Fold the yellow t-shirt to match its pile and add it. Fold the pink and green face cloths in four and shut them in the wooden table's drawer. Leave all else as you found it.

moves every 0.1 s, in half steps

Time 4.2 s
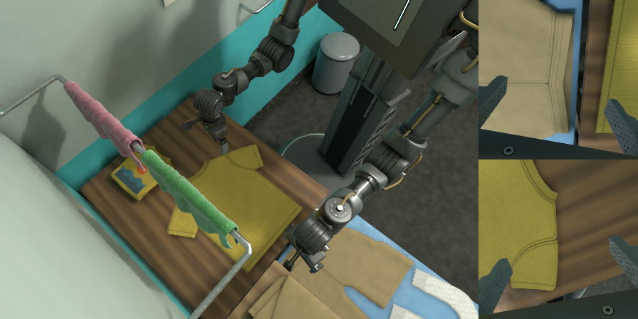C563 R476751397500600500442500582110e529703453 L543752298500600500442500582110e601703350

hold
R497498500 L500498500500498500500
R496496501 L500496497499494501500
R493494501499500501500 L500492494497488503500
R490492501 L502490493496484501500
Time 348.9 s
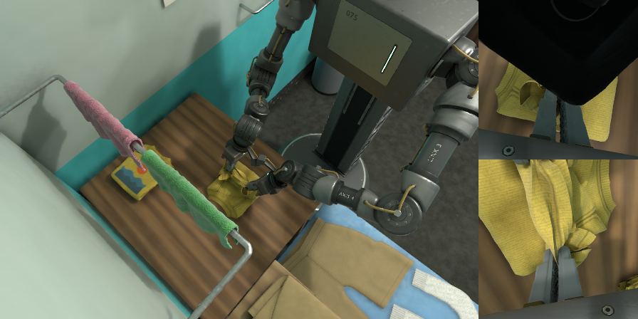C563 R490768378469593480437465431004e519741459 L508767361439578516563535569006e596694309

R516500518489500499500 L517500519
L505500506
R499500499500500500500
R499500499
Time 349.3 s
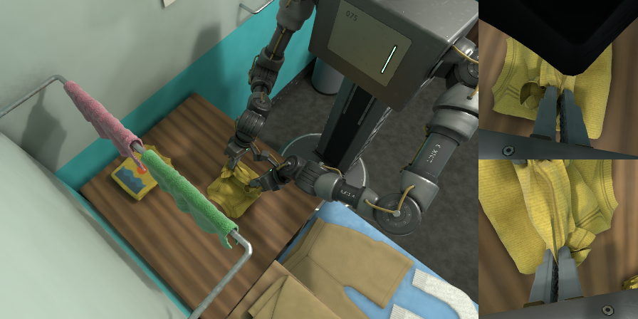C563 R491768379469592477437462432004e521742464 L509767362439578514563537568006e596695309

R500500500
hold
R501496501 L500496500
R500484500e496482501 L500484500e500484500
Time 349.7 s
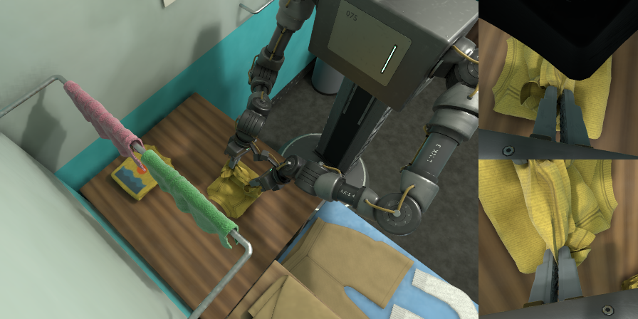C563 R491767379469592477437462432004e521742464 L509766362439578514563537568006e596695309

R500468500e496464501 L500466500e500466500
R500454500e497454500 L500452500e500456500
R501446501e499454499 L501446501e499452499
R500448500e499456499 L501450499e499452499
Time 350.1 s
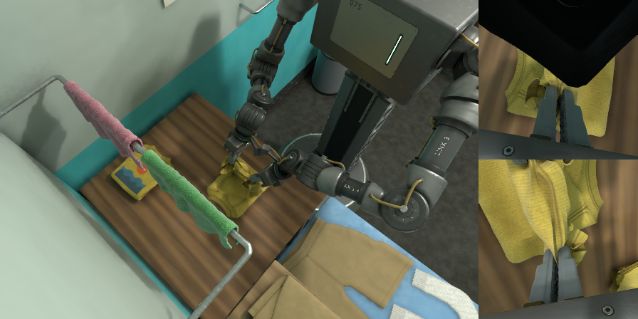C563 R491757379469592477437462432004e520734463 L509756362439578514563537568006e596686309

R500456500e500458500 L501458499e500458500
R500460500e500458503 L500462500500498500500e500460500
R500462500e500458503 L500462500e500460503
R500472500e504460504 L500472500e501466504
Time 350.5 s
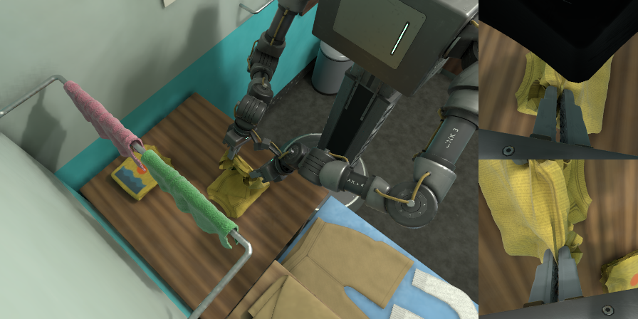C563 R491748379469592477437462432004e520725463 L509748362439578514563537569006e596677309

L501488501
hold
L500500500
hold
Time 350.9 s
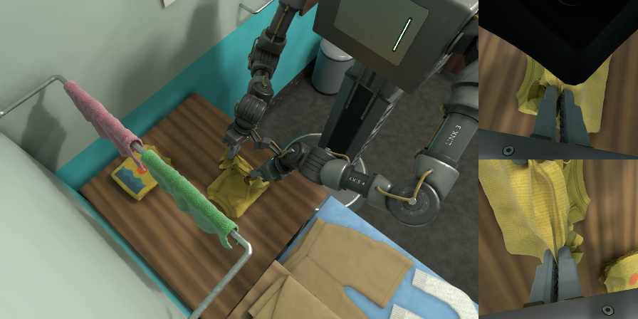C563 R491748379469592477437462432004e521722464 L509747362439578513563537569006e596675310

hold
hold
hold
hold
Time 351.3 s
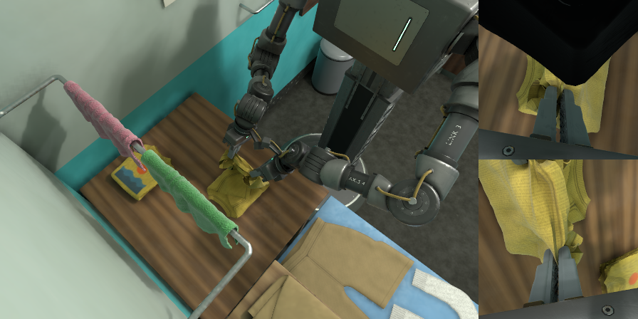C563 R491748379469592477437462432004e521722464 L509747362439578513563537569006e596675310

Le508516503
Le522540510
Le530556519
Le533560524
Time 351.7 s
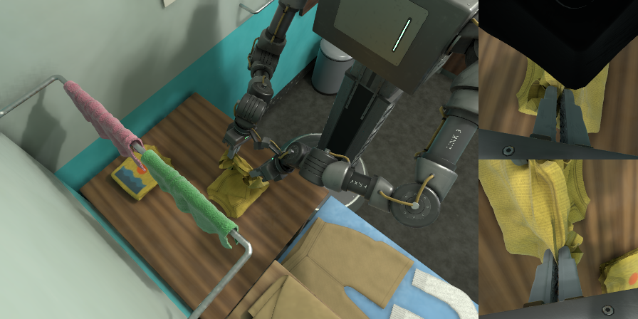C563 R491748379469592477437462432004e521722464 L509747362439578514563537569006e600682312

Le531560529
Le528560534
Le525558537
Le523556541
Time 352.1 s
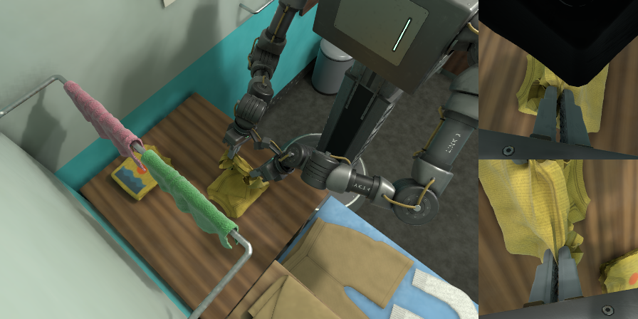C563 R491748379469592477437462432004e521722464 L509747362439578514563537568006e606694318

Le519552545
Le517550549
Le513540542
hold
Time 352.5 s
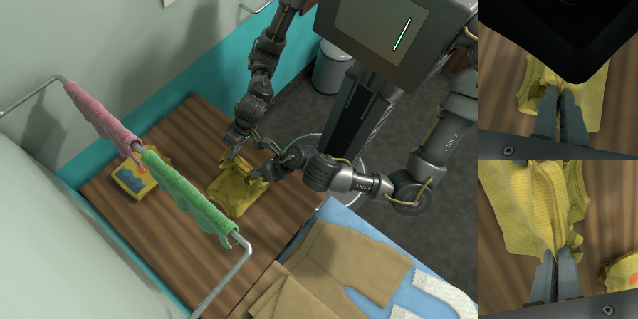C563 R491748379469592477437462432004e521722464 L509747362439578514563537569006e610704328

L500500500
hold
hold
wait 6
R512504513497498503500 L512506513496500501500
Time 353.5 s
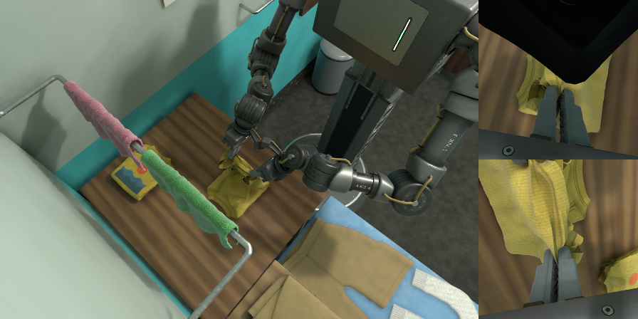C563 R491748379469592477437462432004e521722464 L509747362439578513563537569006e610705328

R525512528494498503500 L525512528494500503500
R531516534493498504500 L534516534491500502500
R531516534493498504500 L532516533491498502500
R531518531494498503500 L531520534493498504500
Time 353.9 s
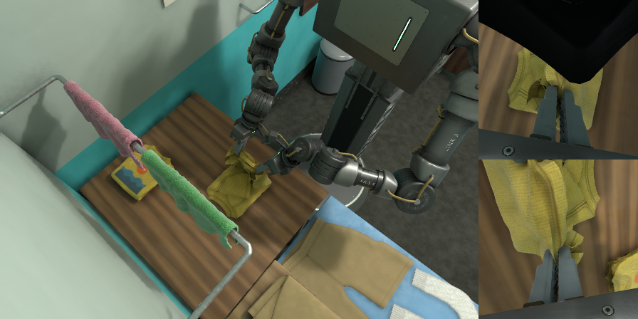C563 R497751385467590473439457433004e520723474 L515750368437578509562542567006e616709331

R531522531493498501500 L529520533493500504500
R530522530493498504500 L528522531491500502500
R531522531493498504500 L528524531493498504500
R527522530493498504500 L529524533493498504500
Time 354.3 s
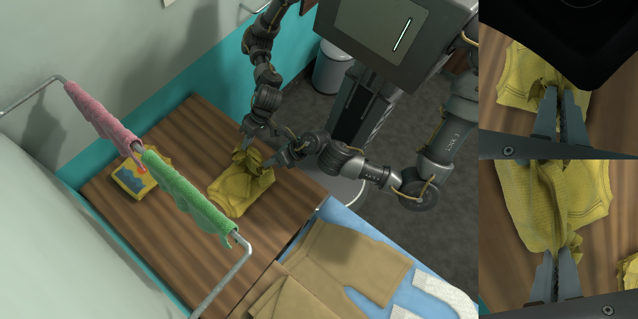C563 R503755392465588468441453435004e514720485 L521755375435576504560547565006e622713334

R530526527490498504500 L528526531491498505500
R527526524491498505500 L524526527491500505500
R524524521493498504500 L522526521491500505500
R523524520493498501500 L519522518494498505500
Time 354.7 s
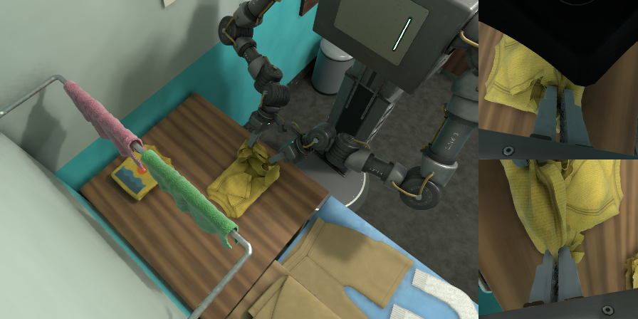C563 R509761397462584462443446437004e493707485 L527760381433574499558553562006e626714335

R525522518493500501500 L519520518494498505490
R524522521494500503500e426422400 L517520519494498505500
R516520521496500504500e445422385 L516520518494498505500
R516522521497500503500e475438385 L513520515493498504500
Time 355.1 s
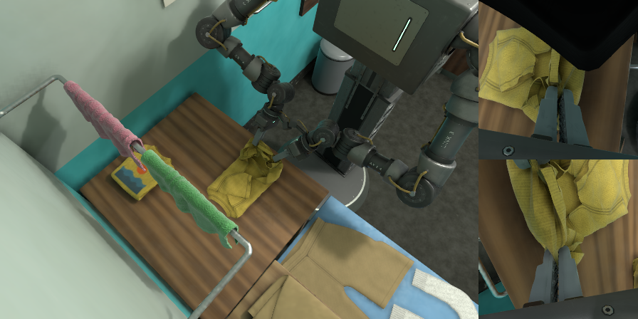C563 R513766401461582457445442440004e477690465 L531765385430572496555558560005e625715337

R515518519497500505500e495450389 L513518515494500503500
R516518518497500505500e507460400 L515516516494500503500
R513516518496500504500e514468417 L515516514496498504500
R513518521494500505500e528488429 L518520517494498505500
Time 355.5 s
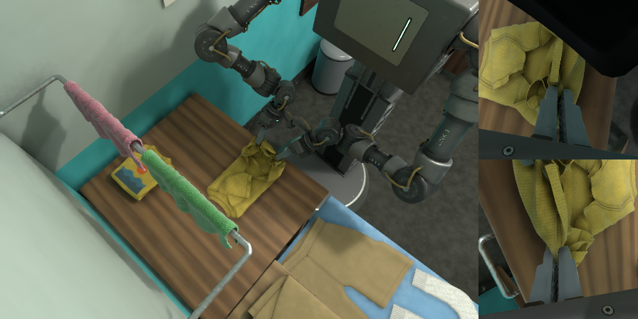C563 R516770405459579455446439442004e478680441 L534769388429570492554561558005e625717340

R516522523494500508500e539516451 L520524522493500507500
R521524524494500508500e543536473 L523524525491500508500
R523522522493500507500e542544489 L521524524491500508500
R520522522491500508500e540548499 L521524524491500508500
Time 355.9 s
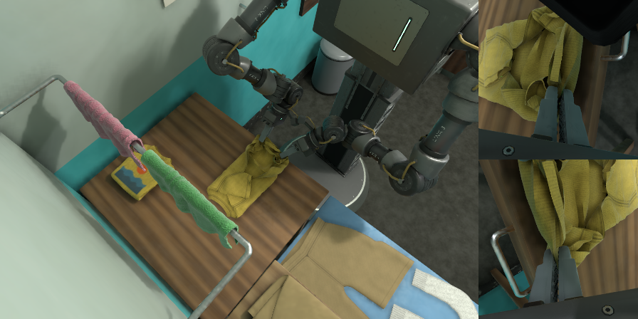C563 R520775410455574451450433445004e486685432 L538774393425565489550567554005e626720347

R519520518491500508500e537546505 L519522521490500507500
R512514511e522532507 L512514513
R505506503e508514503
Re500502500
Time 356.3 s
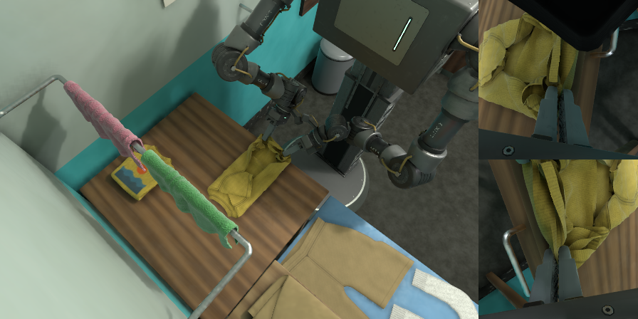C563 R522778413452571448452429448004e491691433 L541777396423562486548571551005e627722352

hold
hold
hold
hold
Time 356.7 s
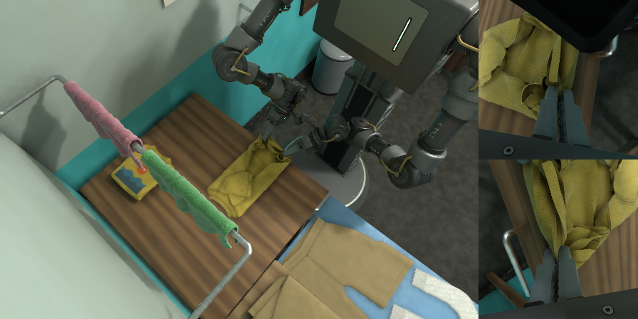C563 R522778413452571448452429448004e491691433 L541777396423563486548571551005e627722352

R507504507 L507504507503498500500
R513508515501500499500 L512510513504498499500
R517512519503500497500e508520517 L516512518503500497500
R517512519504500496500 L517510519503500497500
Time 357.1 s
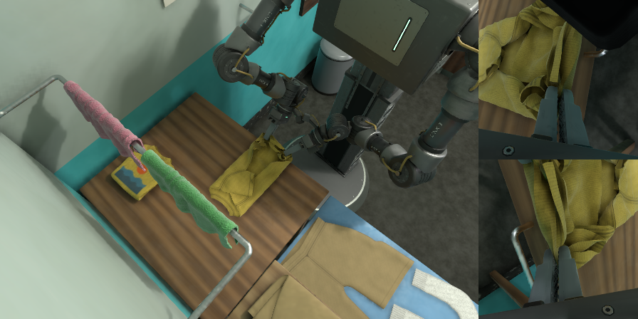C563 R525779415453572449451431447004e492693434 L543778398424564487549569553005e628723354

R517512519 L517510519503500497500
R516510515503500497500 L515510516503500497500
R511506509 L509508510
hold
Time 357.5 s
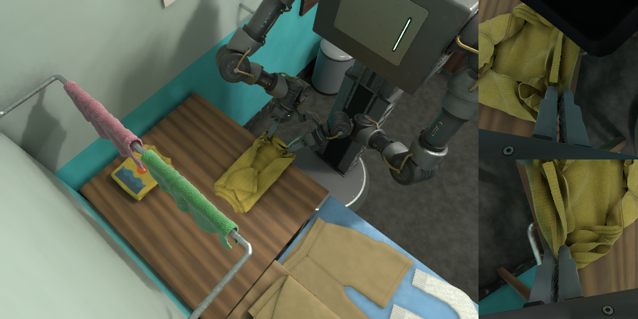C563 R528781418454574450450433445004e494696436 L546781401425565488550567554005e630724356

hold
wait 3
L499498499
hold
hold
